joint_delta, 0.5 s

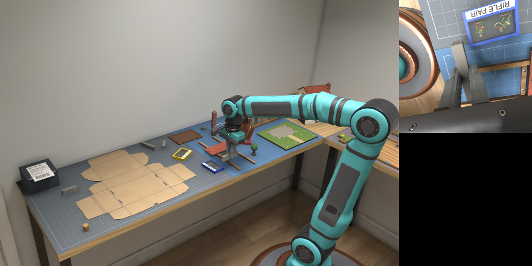R joints -11 -15 122 1 72 98, 484 85 79, 0 1 -100, 100 4 0, 13. Base. Camera -553 1078 942, 69 -55 -47, -61 -79 3

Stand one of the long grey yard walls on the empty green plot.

R713488503494511302495 B500500500
